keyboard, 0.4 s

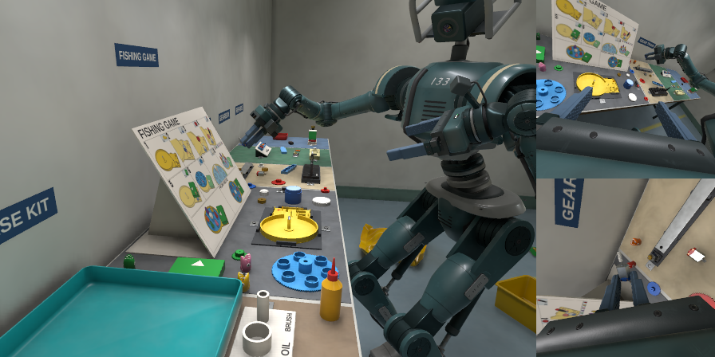R -68 236 1163, -69 71 -11, 56 63 53, 18. L 278 136 700, -69 36 62, 56 -27 78, 110. Base. Camera 374, 0 30 95, 100 -1 0

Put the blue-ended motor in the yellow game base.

R> x9 B 2 55 -5.0
